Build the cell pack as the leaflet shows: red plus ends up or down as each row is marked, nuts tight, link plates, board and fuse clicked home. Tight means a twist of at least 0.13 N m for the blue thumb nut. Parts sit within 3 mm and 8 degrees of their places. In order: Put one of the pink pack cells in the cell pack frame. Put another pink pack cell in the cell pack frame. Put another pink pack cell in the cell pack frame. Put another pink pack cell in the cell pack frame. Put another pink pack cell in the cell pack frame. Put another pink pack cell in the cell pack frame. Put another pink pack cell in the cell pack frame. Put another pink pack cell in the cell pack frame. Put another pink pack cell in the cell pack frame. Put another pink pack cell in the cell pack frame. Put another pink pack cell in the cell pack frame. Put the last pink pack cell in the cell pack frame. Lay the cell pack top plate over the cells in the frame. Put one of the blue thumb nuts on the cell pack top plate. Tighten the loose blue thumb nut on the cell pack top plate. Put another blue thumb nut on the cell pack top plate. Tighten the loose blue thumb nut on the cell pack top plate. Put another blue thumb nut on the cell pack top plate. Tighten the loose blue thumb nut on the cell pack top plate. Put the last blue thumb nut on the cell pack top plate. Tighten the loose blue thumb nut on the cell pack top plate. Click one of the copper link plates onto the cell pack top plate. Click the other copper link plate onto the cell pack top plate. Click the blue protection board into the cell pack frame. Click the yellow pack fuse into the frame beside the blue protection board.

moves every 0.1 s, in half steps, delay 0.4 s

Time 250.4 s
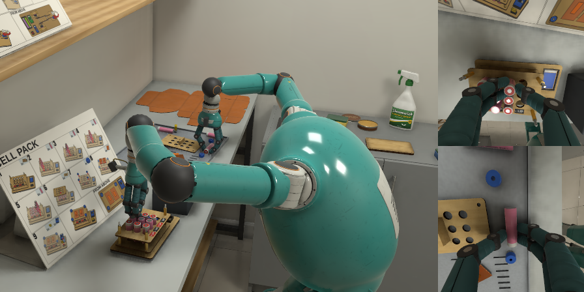C525 R505713706500600500594500465013t500486645i512516646m488516647e572658739 L459696565497600494528507596008t500514645i512489647m488488646e487636499

R500464500486532504500 L500498500t500503500i500496500m500496500
R496452492475548505500e526484498 L500490500t500504500i500495500m500495500
R492444487467564506500e522526503 L499480502t500512500i500485500m500485501
R485440476459576503500e515540505 L499466510t500510500i500487500m500488501
R475436460452584499500 L500452521i500491500
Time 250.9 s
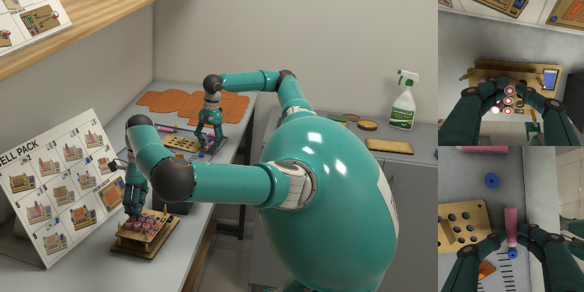C525 R505709706498600496590500456013t500486645i512516646m488516647e574656739 L459696565497600494528507596012t500516646i512488647m488487646e487636499

R467436447446588491500 L503454541m500497500
R461436439444586486500 L502458564498500499500
R460438436439582480500 L504466579
R458440434435578475500 L504468585
R459442432430572469500e497476497 L505470588
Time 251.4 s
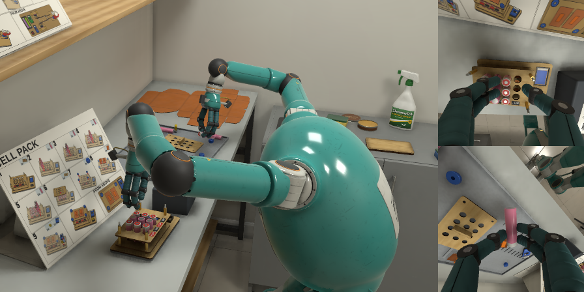C525 R500693698483593467544477413013t500486645i512516646m488516647e578659739 L459688568497600494528507596036t500527646i512474647m488474647e486634501

R459448432428568464500 L505470588
R455466431425562459500e490488499 L505470588e487478584
R452484428424556456500e476518503 L503470587e493478586
R449504423421548451500e463550505 L503470587e497482587
R448522420419542446500 L505472588500502500500e501488589
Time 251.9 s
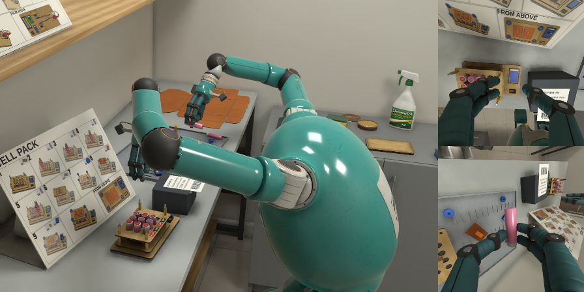C525 R488676680466570437470429437013t500485645i512516646m488516647e577654739 L460679590497600493528508596037t500528646i512474647m488473647e479629520

R447532418419534444500 L505470588500502500500e508484591
R449536416417526444500e439614488 L503470587
R453534424422518447500e440620478 L503470587
R458532434433512453500e447614468 L504474585500500500500
R469522448450508465500e462588469 L504484571
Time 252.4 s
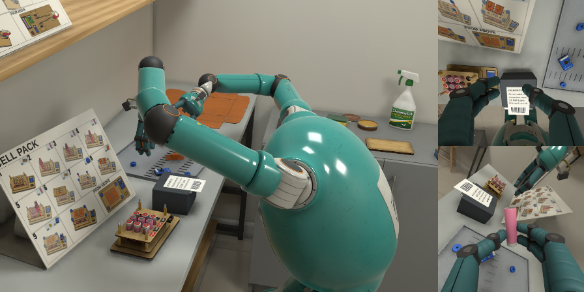C525 R474675659455535418423438516013t500485645i512516646m488516647e569660739 L461670614498600492529508595037t500528646i512474647m488473647e477624544

R482514465468504477500 L504496552
R491508482483502488500 L501506530
L500512513
L499510502
L500504500
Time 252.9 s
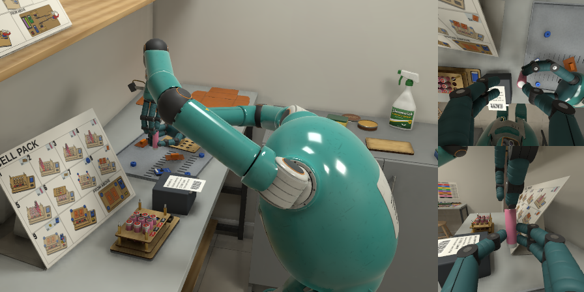C525 R463682642451503413413495549013t500485645i512516646m488516647e555688733 L462664636498600492528509595037t500528646i512474647m488473647e483622569

hold
hold
L498506499t500495500i500506500m500506500
L499510497
L499516497t500495500i500506500
L498518499t500495500i500506500m500506500
